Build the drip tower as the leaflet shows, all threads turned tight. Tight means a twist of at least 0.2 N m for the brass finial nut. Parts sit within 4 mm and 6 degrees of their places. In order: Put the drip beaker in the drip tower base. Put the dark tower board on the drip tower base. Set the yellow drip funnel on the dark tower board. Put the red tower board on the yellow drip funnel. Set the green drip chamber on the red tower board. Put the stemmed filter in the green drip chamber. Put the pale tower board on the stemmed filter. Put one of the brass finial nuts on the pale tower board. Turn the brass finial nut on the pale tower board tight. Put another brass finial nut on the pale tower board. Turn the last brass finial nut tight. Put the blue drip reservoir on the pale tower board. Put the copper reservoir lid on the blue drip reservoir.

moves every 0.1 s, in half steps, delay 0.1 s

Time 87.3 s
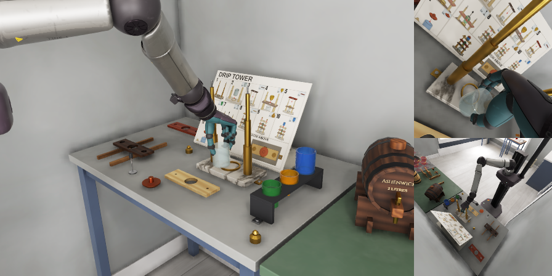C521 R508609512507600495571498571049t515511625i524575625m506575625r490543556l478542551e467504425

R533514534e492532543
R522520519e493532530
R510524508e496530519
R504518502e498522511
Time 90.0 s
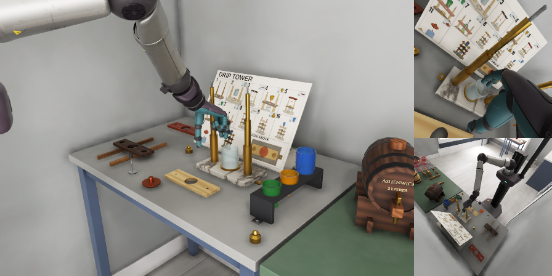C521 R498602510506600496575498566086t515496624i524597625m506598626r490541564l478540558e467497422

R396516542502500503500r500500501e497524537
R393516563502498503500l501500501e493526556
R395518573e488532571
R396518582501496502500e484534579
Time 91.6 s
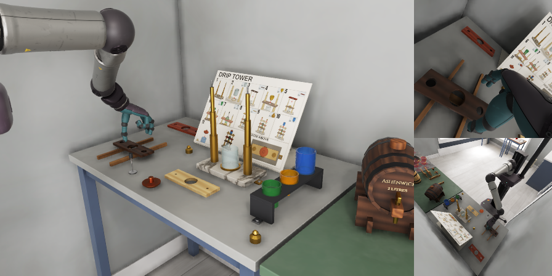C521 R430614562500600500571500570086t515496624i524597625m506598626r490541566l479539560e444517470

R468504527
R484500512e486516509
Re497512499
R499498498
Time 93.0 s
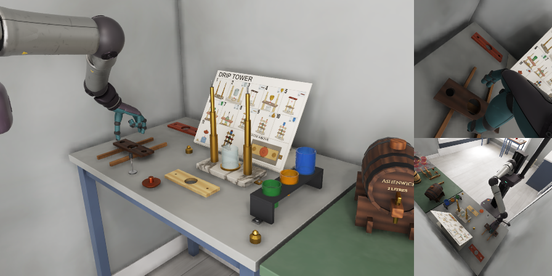C521 R424616568500600500571500570086t515496624i524597625m506597626r490541566l479539560e437521476

R500532496t500506500i500494500m500495500
R501534497t500506500i500494500m500494500
R499534498t500506500i500494500
R498534497t500506500i500494500m500495500
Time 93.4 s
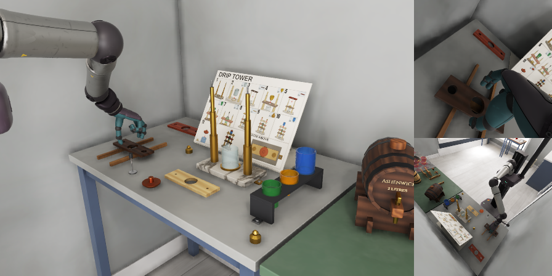C521 R424621568500600500571500570069t515505624i524588625m506590625r490541566l479539560e436523476

R499532498t500505500i500494500m500495500
R501528497t500505500i500494500m500495500
R501518497t500505500i500494500m500495500
R501508497t500499500i500500501m500495500
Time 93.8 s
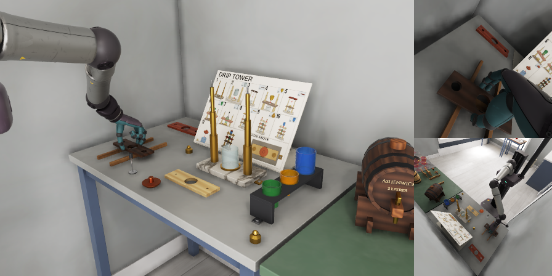C521 R424627568500600500571500570057t515511624i524582625m506584625r490541566l479539560e434527477

Rt500499500m500495500
Rm500495500
Rt500508500i500496499m500498500l500500499
Rt501523497i499489498m500493498r500500498l500500498
Rt502535493i499484498m500487497r500500497l500500497
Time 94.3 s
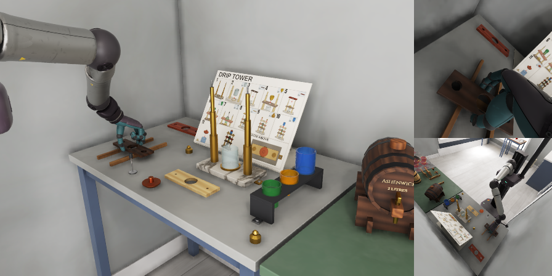C521 R424628568500600500571500570055t515511624i524580625m506580625r490541566l479539559e434528477

Rt503537491i498483497m500484496r500500497
Rt503537491i498480497m499482496r500500497l501501497
Rm499481495r500500497
Rr500500497l501501498
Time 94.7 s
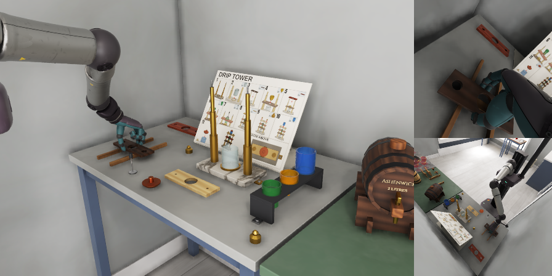C521 R424628568500600500571500570052t515513624i524580625m506580625r490540562l479540556e434528477

Rt503537490m500482495r500500497l500500498
hold
R500496496r500501497l500500498
R501484497
R504468495
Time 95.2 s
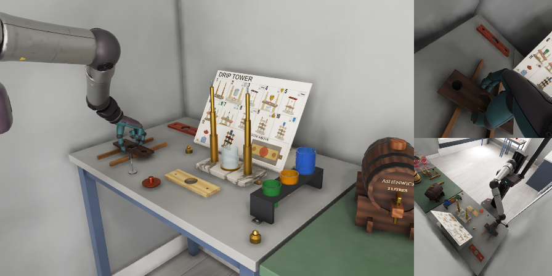C521 R424627568500600500571500570052t515513624i524580626m506580625r490541558l479540553e434528477

R514444489r499501499l500501499
R528424477
R550408464e560440457
R567398453r500501499l500501499
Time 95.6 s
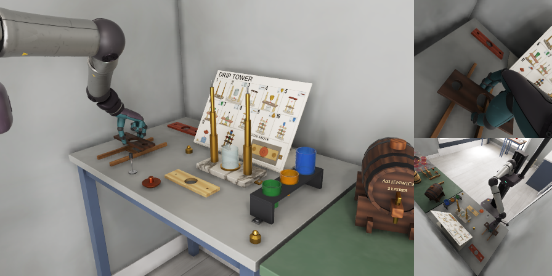C521 R427618566501600500571500570052t515513624i524580626m506580625r490542557l478541552e438522475

R579396445
R582398443
R583402441e558430423
R583402441
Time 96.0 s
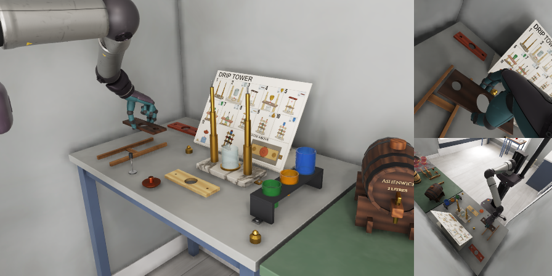C521 R440601557501600500571499570052t515513624i524580626m506580625r490543556l478542551e450509464

R585402439
R588402440
R588404440e532438416
R588406440e527442415
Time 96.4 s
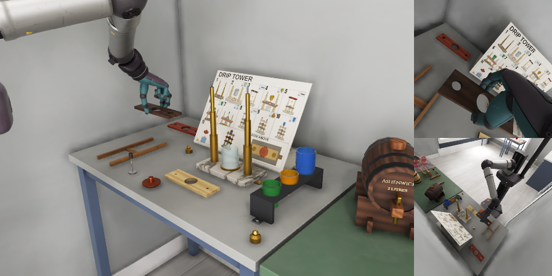C521 R455584547501600500571500570052t515513624i524580626m506580625r490543556l478542551e458497450

R588406440e520446416
R589406439e514446418
R590406441e509452421
R593408441e507460425
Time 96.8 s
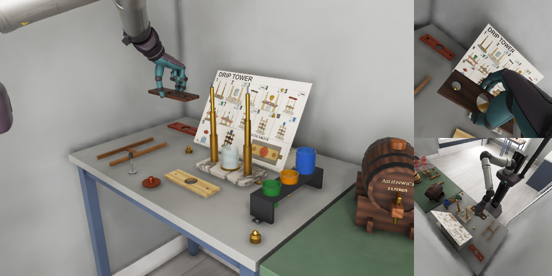C521 R470568537500600500571500570052t515513624i524580626m506580625r490543556l478542551e462487435

R600416444e504468431
R605424446e504480436
R613442447e506498446
R618460451
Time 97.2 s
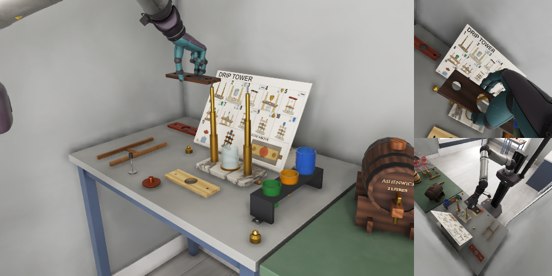C521 R488554528500600500571500571052t515513624i524580626m506580625r490543556l478542551e463480422

R616486455500498500500
R604504463
R582516472
R555520482
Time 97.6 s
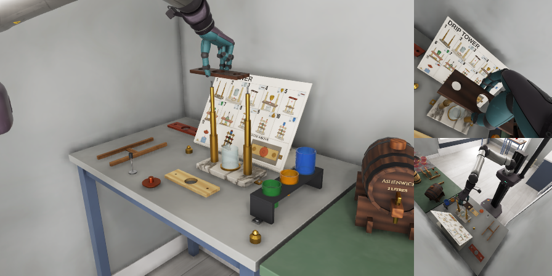C521 R507552521500600500570500571052t515513624i524580626m506580625r490543556l478542551e464483416

R529514489
hold
hold
hold
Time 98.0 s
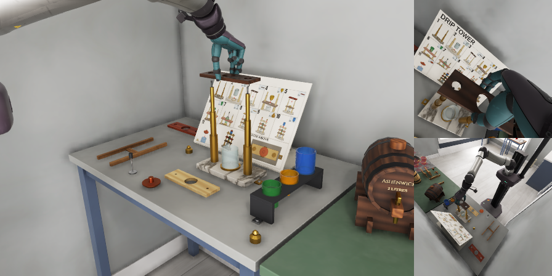C521 R513554519500600500570500571052t515513624i524580626m506580625r490543556l478542551e465487415

hold
hold
hold
R496498500
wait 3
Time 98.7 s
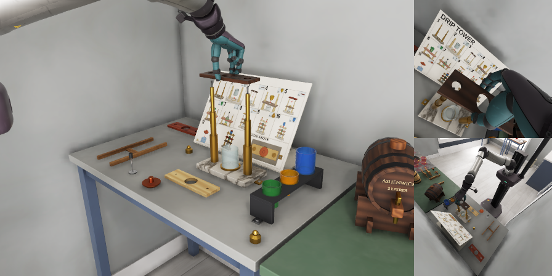C521 R513554519500600500570500571052t515513624i524580626m506580625r490543556l478542551e465487415

R499516498
R499536498
R499562498
R499576498
R499584498
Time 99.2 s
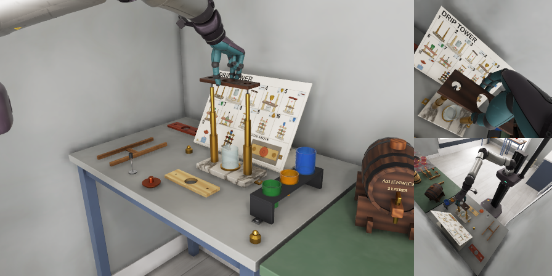C521 R513560519500600500570500571052t515513624i524580626m506580625r490543556l478542551e466489416

R499588498
R497582499500502500500e506548513
R499574498
R497556499
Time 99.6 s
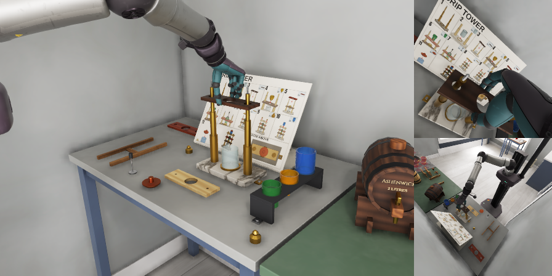C521 R513575519500600500570500571052t515513624i524580626m506580625r490543556l478542551e467497418

R499538498
R497524499
R499518498
hold
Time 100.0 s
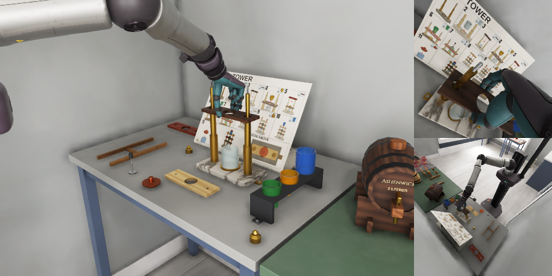C521 R513583520500600500571500571052t515513624i524580626m506580625r490543556l478542551e467501419

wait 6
R499498498
hold
hold
R499514498
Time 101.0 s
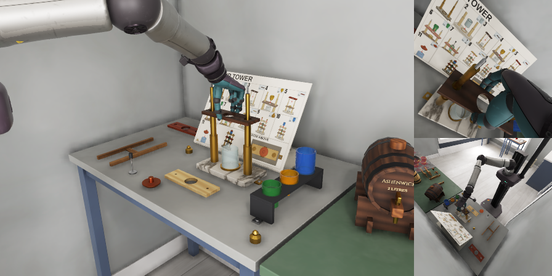C521 R513585520500600500571500571052t515513624i524580626m506580625r490543556l478542551e468502419

R499532498
R499554498
R497568499
R496572498
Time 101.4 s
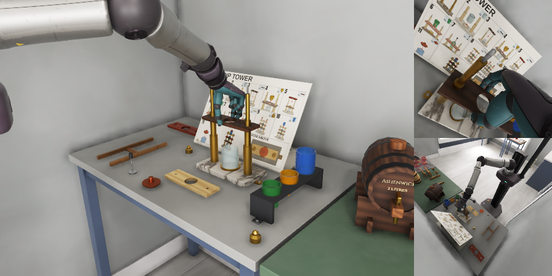C521 R513591519500600500571500571052t515513624i524580626m506580625r490543556l478542551e468505420

R497566499
R499548498
R499532498e498530504
Re499520503
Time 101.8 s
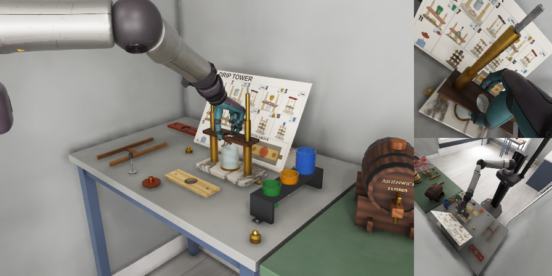C521 R513602519500600499571500571052t515513624i524580626m506580625r490543556l478542551e467511423

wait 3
Rt502529494i499486498m499487497
R499496498t501510499i500495499m500495499
Rt500499500i500501500m500501500
R499492498t500497500i500503500m500503500
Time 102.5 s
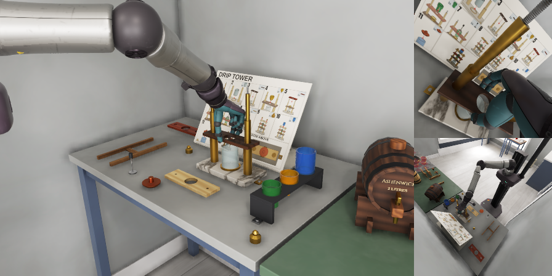C521 R513603519500600500571500571053t515512624i524580625m506580625r490543556l478542551e467513423

R499484498t500496500i500505500m500505500
R496472498t500486499i500514500m500515500r500500503l501498502
R487464491500502500500t500489500i500510500m500510500r500499504l500499503
R476460484500506500500t500494500i500505500m500505500r500498507l501498506
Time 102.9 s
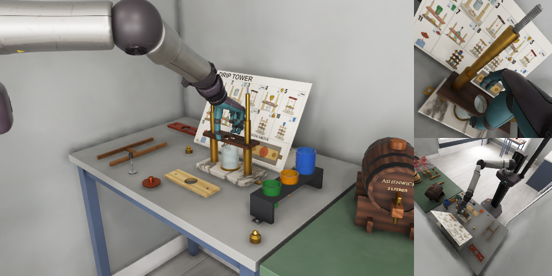C521 R513600519500600500571500570074t515502624i524591626m506591625r490542557l478541552e467512422

R463462467499510498500t500501500r500499504l500499503
R452470450499516498500r500500504l501498503
R454480423497522499500r500500502l500499503e502462440
R461490404496528498500r500500502e500472429
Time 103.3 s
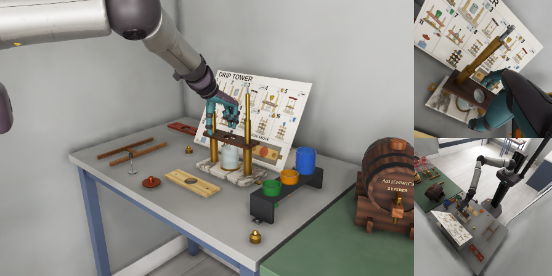C521 R507594513501600499576500566077t515501624i524593626m506592625r490541563l479539557e468504417

R480498394496530498500r500500502e498480426
R502504395496530498500e496486434
R531508400496530498500r500499501e495494444
R555510404494532499500e496500455
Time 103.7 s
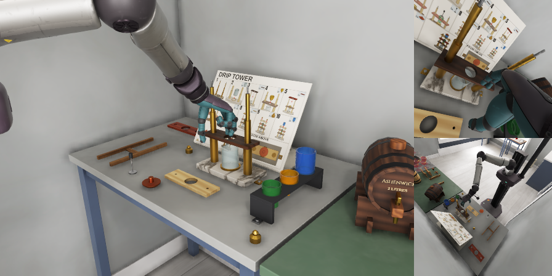C521 R504594496502600497586500551076t515501624i524592626m506592625r490541565l478539559e468500405

R578510410494534499500e497506469
R593510418494534499500e499512484
R603512428496534498500
R611514437496532498500
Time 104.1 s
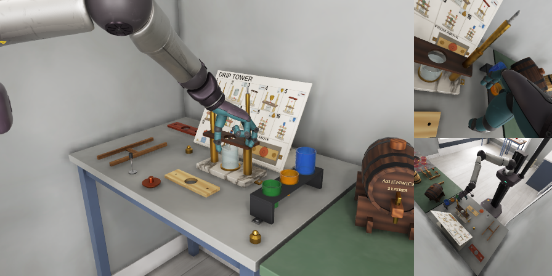C521 R518596481502600494594500533076t515501624i524592626m506592625r490540566l478539559e467501398

R615516446497534499500
R617516457497534499500e506542539
R608516469497532499500
R597516481499528498500
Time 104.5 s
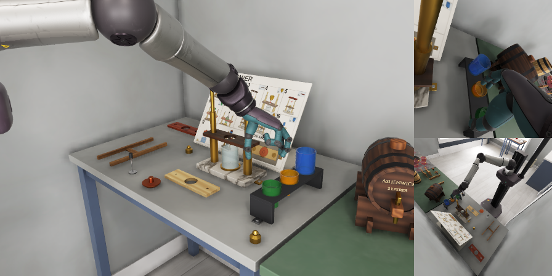C521 R538599471500600492599501514076t515501624i524592626m506592625r490540566l478539559e468505402

R576514492499522498500
R554510499501516497500
R529506501
hold
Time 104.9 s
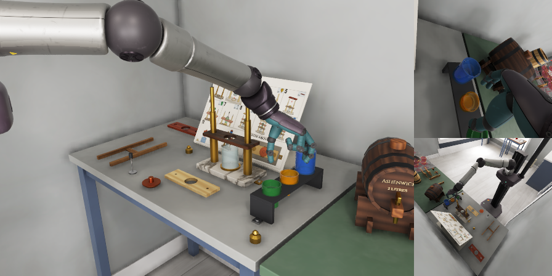C521 R551602470499600491600501501076t515501624i524592626m506592625r490540566l478539559e468513411

hold
hold
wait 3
R497498502
hold
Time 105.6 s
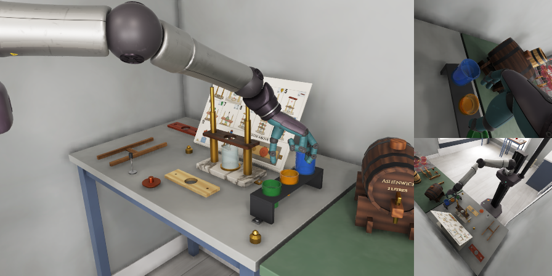C521 R552602470500600492600500500076t515501624i524592626m506592625r490540566l478539559e468514412

hold
hold
R498510497t500506500i500496500m500495500
R498522497
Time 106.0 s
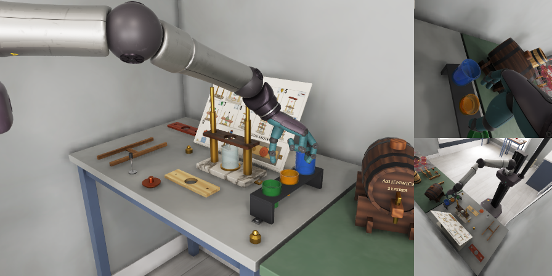C521 R552602470500600492600500500076t515501624i524592626m506592625r490540566l478539559e468514413

R498532497t500506500m500495500
R496534498t500505500i500496500m500495500
R498534497t500505500m500495500
R498534497t500505500i500496500m500495500
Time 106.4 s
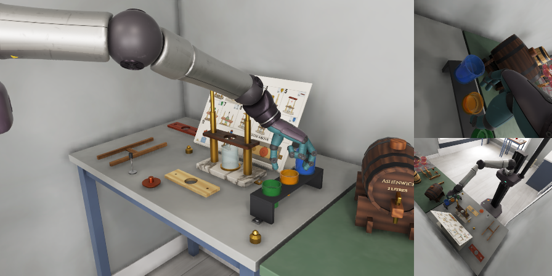C521 R552607470500600491600500500062t515509624i524587626m506585625r490540566l478539559e468517414

R497532499t500505500i500496500m500495500
R499528498t500504500i500496500m500495500
R497520499t500504500i500496500m500495500
Rt500504500i500495500m500495500
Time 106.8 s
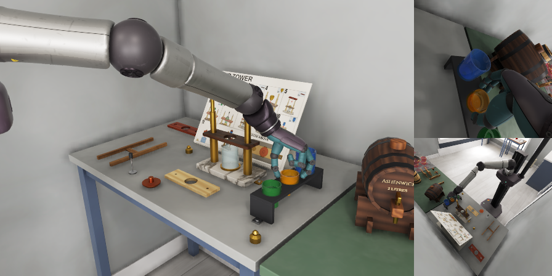C521 R552613470500600492600500500052t515514624i524582626m506579625r490540566l478539559e467521416

Rt500504500i500495500m500495500
Rt500499500i500495500m500495500
Rt500498500i500494500m501500500
Ri500494500
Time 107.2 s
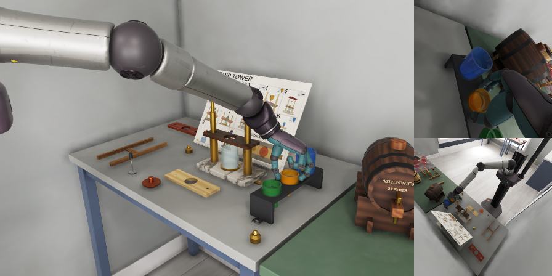C521 R552614470500600492600500500046t515514624i524576626m506575626r490540566l478539559e467522416

Ri500497500
R497496499t501510499i500497499m500495499
R497486499t501519498i499493499m499490498r500500497l501501498
R497470499t502524496i499490498m499488497
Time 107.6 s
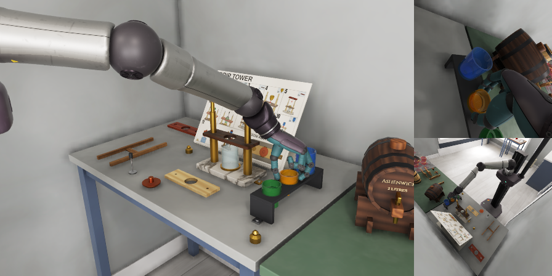C521 R552614470500600492600500500045t515514624i524574626m507574625r490540566l478539559e467522416

R499450498i499489498r500500497l501501497
R497436499t501523495i499487497m500488496r500500497
R494434499l500500498
R487438501500496500500r500500497l500500498
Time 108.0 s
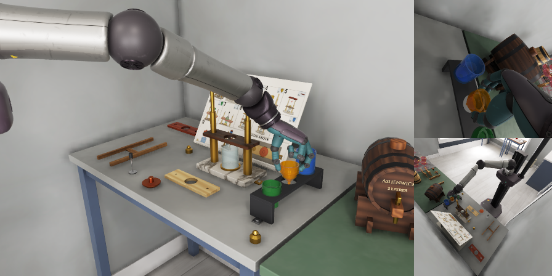C521 R552606470500600492600500500043t515516624i524574626m506573625r490540562l479540556e468517414

R465446505500490500500e503460463
R441450511498482501500m499489497r500501497l500501498
R413454524498476501500
R396454537500472500500r500501498l500501498
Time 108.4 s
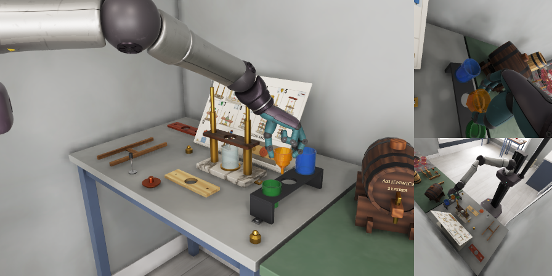C521 R546597471501600491600500507043t515516624i524573625m506573625r490541559l479541553e468509408

R386460551500470500500e495452470
R383462558501468502500r499501498l500501498
R384464564501468502500
R386466567501468502500
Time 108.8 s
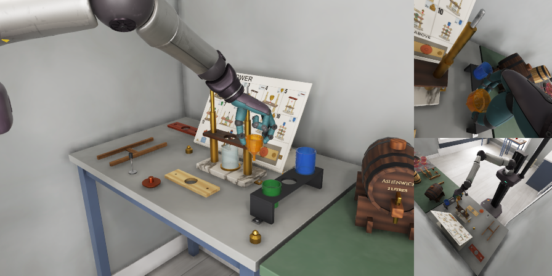C521 R527590480503600492597500525043t515516624i524573625m506573625r490541556l478542551e467500401

R394466576498466501500t502523496m500489497r500502499e497470518
R404466584498464501500e499480529
R425468595498464501500e501488542
R449472599501466502500e501496551
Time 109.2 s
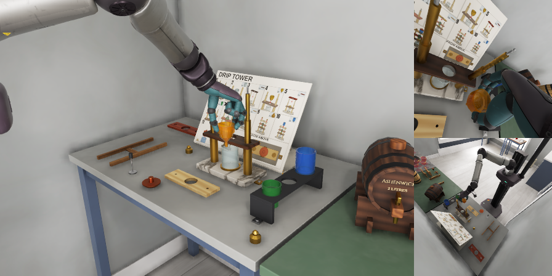C521 R509584493504600492590500544043t515515624i524573625m506573625r490543555l478542551e467494404

R478482597501468502500e502508560
R503490591501468502500e502518560
R529504579500470500500e502530556
R546510566502472499500e502540548
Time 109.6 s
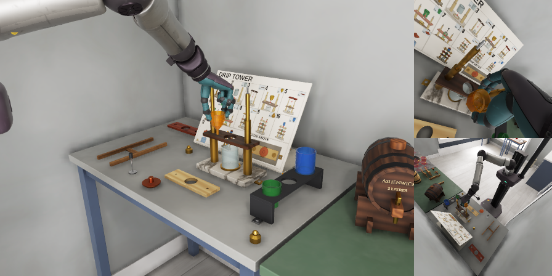C521 R506581510505600492579501561043t515515624i524573625m506573625r490543555l478542551e467494413

R549516545502480499500
R543514527502486499500
R525508513502492499500
hold
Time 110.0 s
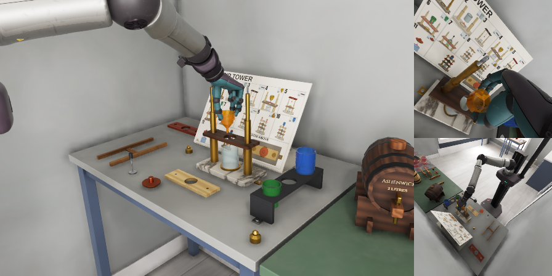C521 R514584518506600493572501570043t515515624i524573625m506573625r490543555l478542551e467500420

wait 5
R498498497
hold
hold
R499498498
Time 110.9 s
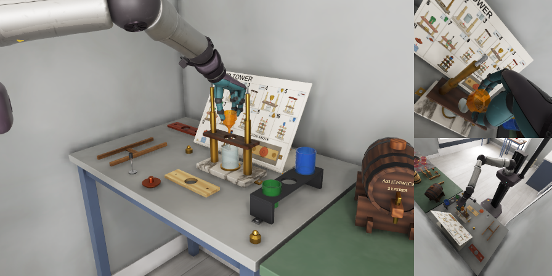C521 R515584518506600494571500571043t515515624i524573625m506573625r490543555l478542551e467501421

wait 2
R499514498
R499528498497500499500
R499546498
R500554500
